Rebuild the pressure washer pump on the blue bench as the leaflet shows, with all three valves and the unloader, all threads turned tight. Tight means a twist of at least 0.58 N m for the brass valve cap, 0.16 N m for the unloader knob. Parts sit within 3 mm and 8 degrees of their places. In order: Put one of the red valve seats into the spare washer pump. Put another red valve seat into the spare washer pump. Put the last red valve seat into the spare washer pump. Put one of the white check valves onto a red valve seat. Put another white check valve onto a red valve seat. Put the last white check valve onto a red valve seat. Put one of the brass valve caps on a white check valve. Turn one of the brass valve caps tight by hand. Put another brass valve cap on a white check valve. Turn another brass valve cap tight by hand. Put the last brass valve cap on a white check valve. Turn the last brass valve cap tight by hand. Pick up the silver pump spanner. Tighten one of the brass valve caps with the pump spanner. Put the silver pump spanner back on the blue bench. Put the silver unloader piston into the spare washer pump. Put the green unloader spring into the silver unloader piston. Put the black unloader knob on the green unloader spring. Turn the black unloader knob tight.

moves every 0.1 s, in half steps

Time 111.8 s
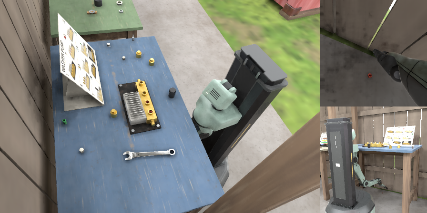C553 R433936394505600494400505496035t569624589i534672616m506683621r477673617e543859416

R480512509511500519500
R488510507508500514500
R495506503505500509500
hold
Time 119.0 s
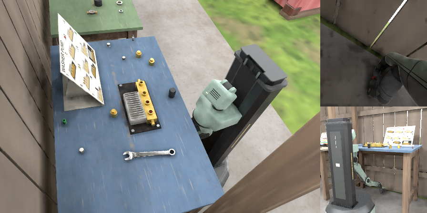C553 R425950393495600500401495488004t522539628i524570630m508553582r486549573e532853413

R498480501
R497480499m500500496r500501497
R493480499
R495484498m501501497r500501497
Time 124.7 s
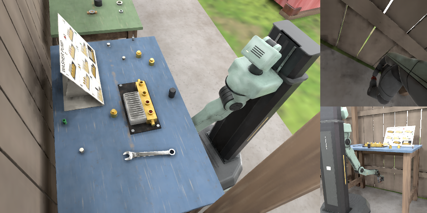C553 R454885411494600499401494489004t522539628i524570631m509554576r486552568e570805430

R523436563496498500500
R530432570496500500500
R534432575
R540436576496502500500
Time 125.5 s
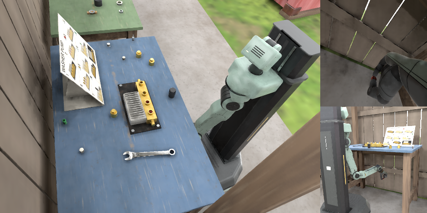C553 R472858444490599494401489494004t522539628i524570631m509554576r486552568e592813440

R562462580497510499500
R564466579496510502500
R566468578498512501500
R568472579498514501500
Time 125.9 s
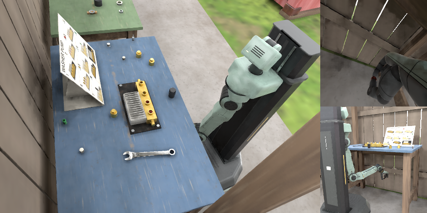C553 R487849461487599492401488503004t522539628i524570631m509554576r486552568e603815441

R570472578498514501500
R570474578498514501500
R570474578498512501500
R572474577498512501500
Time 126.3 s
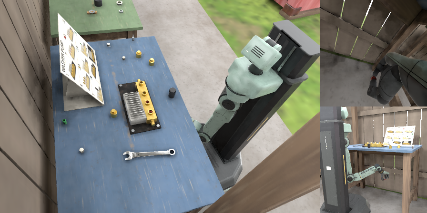C553 R502843478484598492402485513004t522539628i524570631m509554576r486552568e611816440

R572474577500514500500
R574474576502514499500
R573474574503514501500
R574472573503514501500
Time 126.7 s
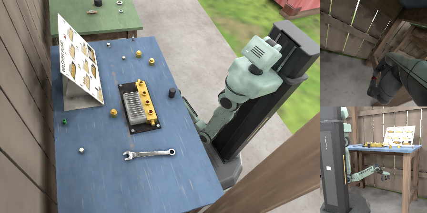C553 R518837495481598494404483523004t522539628i524570631m509554576r486552568e615816438

R576472572504512500500
R575470570507512501500
R576470568509512500500
R579470561513512499500
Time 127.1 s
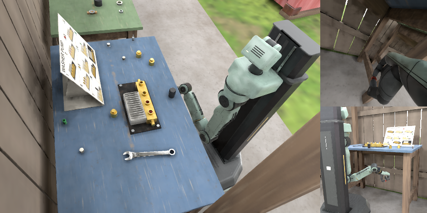C553 R534831510479598500407480530004t522539628i524570631m509554576r486552568e616816438

R580468559517510498500
R582466553521510497500
R582466549523510496500
R572470540522506495500
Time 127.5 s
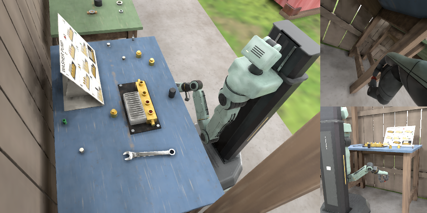C553 R552823522480597516409476534004t522539628i524570631m509554576r486552568e617816436

R560474535520504496500
R547480527514504497500
R533488518510504497500
R516494509
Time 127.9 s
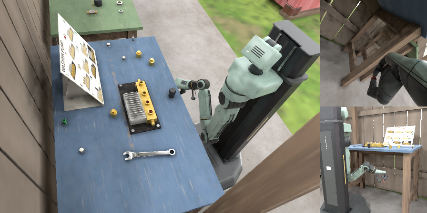C553 R563818529482594527410473533004t522539628i524570631m509554576r486552568e617816436

hold
hold
hold
R500498500502500499500
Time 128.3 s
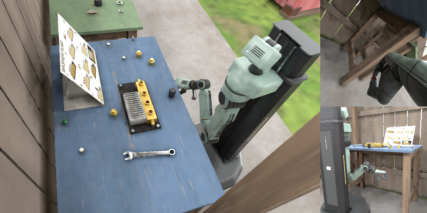C553 R564818529483594528410474534004t522539628i524570631m509554576r486552568e617816436

R500494500e500494500
R500488500e500486500
R500480500e500478500
R500474500e500474500
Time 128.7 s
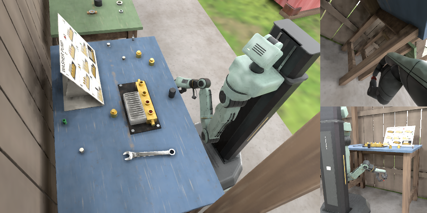C553 R564814529483594529409474533004t522539628i524570631m509554576r486552568e617814436

R500470500e500468500
R500464500e500462500
R500458500e499458503
R500452500e498458505
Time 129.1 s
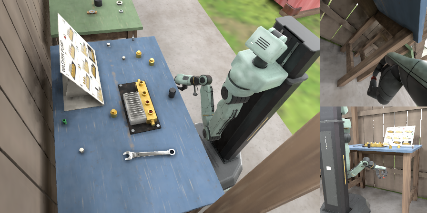C553 R564806529483594529409474533004t522539628i524570631m509554576r486552568e617806436

R500448500e499460507
R500456500e499460503
R500460500e500460500
R500460500e500460500
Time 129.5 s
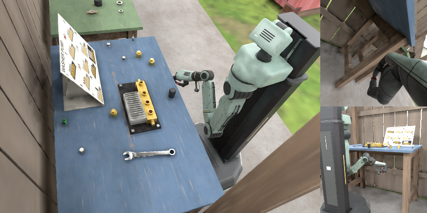C553 R564796529483594529409474533004t522539628i524570631m509554576r486552568e617797437

R500460500e500460500
R500460500e500460500
R500462500e500460500
R500460500e500460500
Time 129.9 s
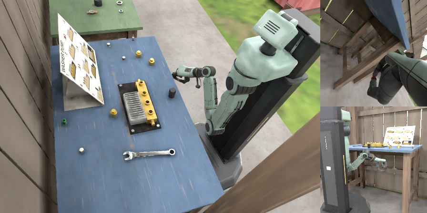C553 R564787529483594529409474533004t522539628i524570631m509554576r486552568e617788437

R500460500e500460500
R500462500e500460500
R500460500e500460500
R500460500e500460500
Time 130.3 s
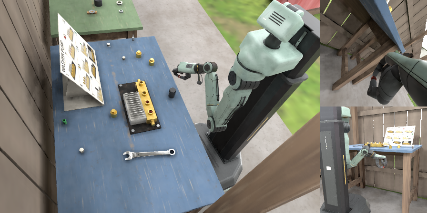C553 R564778529483594529409474533004t522539628i524570631m509554576r486552568e617779437

R500460500e500460500
R500462500e500460500
R500462500e500460500
R500462500e500460500
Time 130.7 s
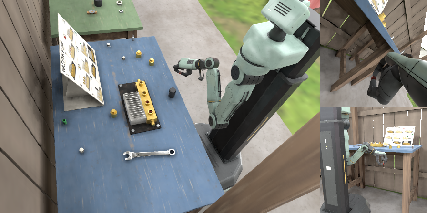C553 R564770529483594529409474533004t522539628i524570631m509554576r486552568e617771437

R500460500e500460500
R500456500e501460502
R500458500e500460500
R500460500e500460500
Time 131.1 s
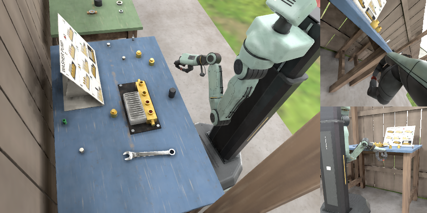C553 R564760529483594529409474533004t522539628i524570631m509554576r486552568e617762437

R500462500e499460498
R500462500e501460497
R500460500e500460500
R500460500e500460500
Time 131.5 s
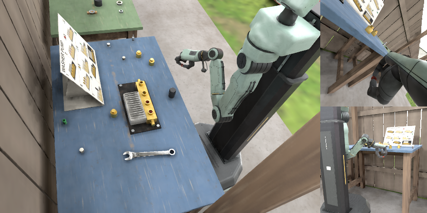C553 R564752529483594529409474533004t522539628i524570631m509554576r486552568e617753437

R500458500e500460500
R500458500e500460500
R500462500e500460500
R500462500e499460498
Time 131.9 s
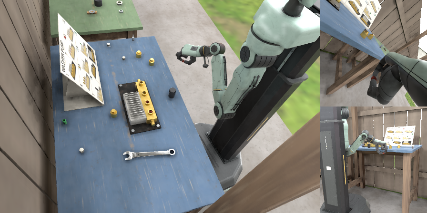C553 R564744529483594529409474533004t522539628i524570631m509554576r486552568e617744437

R500458500e500460500
R500458500e500460500
R500460500e500460500
R500460500e500460500
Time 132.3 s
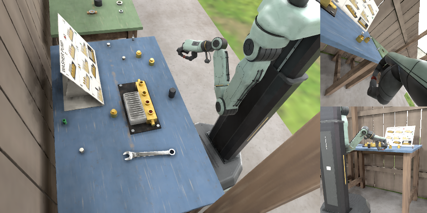C553 R564734529483594529409474533004t522539628i524570631m509554576r486552568e617735437

R500462500e501460497
R500460500e500460500
R500460500e500460500
R500460500e500460500
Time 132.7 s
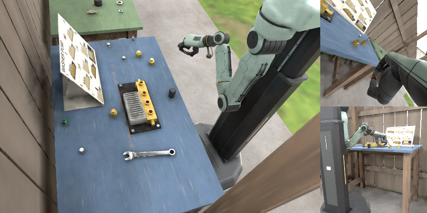C553 R564726529483594529409474533004t522539628i524570631m509554576r486552568e617726437

R500464500e501460497
R500470500e501460493
R500476500e501466493
R502484499e500478496
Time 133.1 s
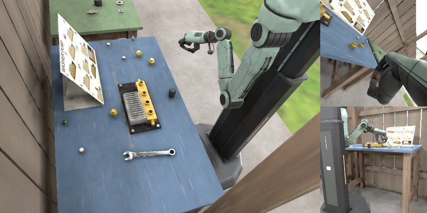C553 R564719529483594529409474533004t522539628i524570631m509554576r486552568e617718436

R501490497e499490498
R499494498
hold
hold
hold
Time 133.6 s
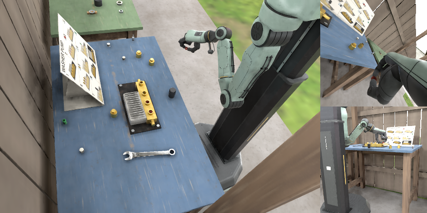C553 R564718529483594529409474533004t522539628i524570631m509554576r486552568e618716435

R494496494498502501500
R488494486497504499500
R476494472498506496500
R464496460496510497500
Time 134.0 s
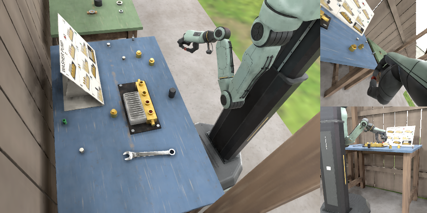C553 R561717526485595528410475536004t522539628i524570631m509554576r486552568e618716434

R457496451496512497500
R453498444496514497500
R450498443496514497500
R450498443495512498500
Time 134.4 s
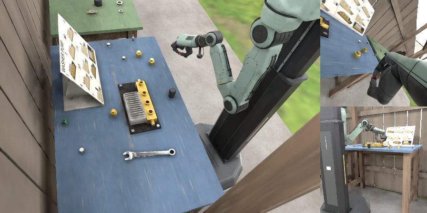C553 R551717514491596526414479547004t522539628i524570631m509554576r486552568e622716428

R451498445495512498500
R452500446495512498500
R453498444495512498500
R452498442493512499500
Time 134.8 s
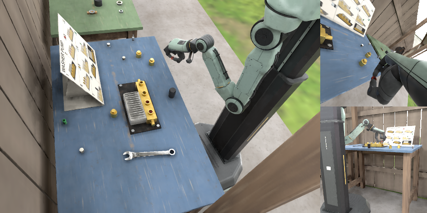C553 R541717502495597523419482556004t522539628i524570631m509554576r486552568e624716430

R450500438493512499500
R449500437493512499500
R447498433493510499500
R446498427494510501500
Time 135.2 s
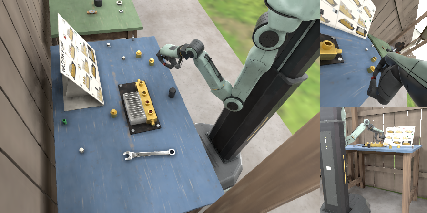C553 R529717487497598519424485564004t522539628i524570631m509554576r486552568e620716434

R446500422494508501500
R446500418492506502500
R446500413490506503500
R448498410490504503500
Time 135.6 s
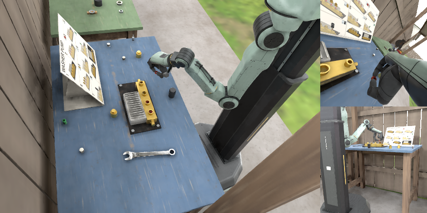C553 R517717469497599515429487569004t522539628i524570631m509554576r486552568e612716436

R453496410490500503500
R457494409489498501500
R461496412488496500500
R468502424488494500500
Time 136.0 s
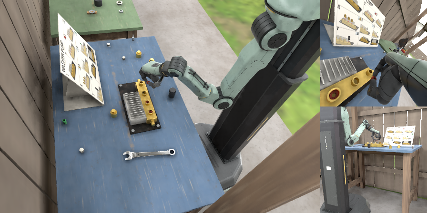C553 R508716448496600508429491570004t522539628i524570631m509554576r486552568e602715434

R476512440491494500500
R489522467494496501500
R497526490
R500518500
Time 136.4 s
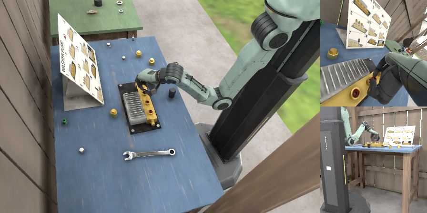C553 R505720440495600504427494568004t522539628i524570631m509554576r486552568e601715432

hold
hold
R501500502
R501504502499500498500
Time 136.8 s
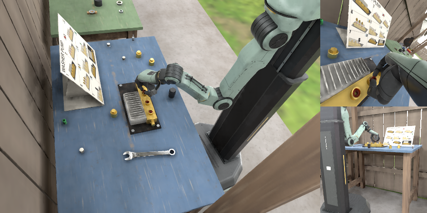C553 R505721440495600504427494568004t522539628i524570631m509554576r486552568e602715433

R503506501
R502508499
R500508500
R500504500
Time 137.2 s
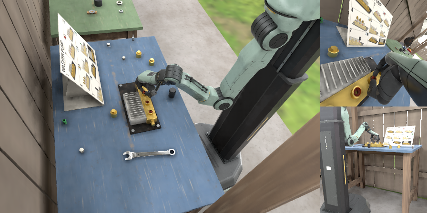C553 R505723440496600503427495568004t522539628i524570631m509554576r486552568e602715433

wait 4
R499500498
hold
hold
hold
R500502500502498499500t501504498i501496498
Rt500499500i500499500
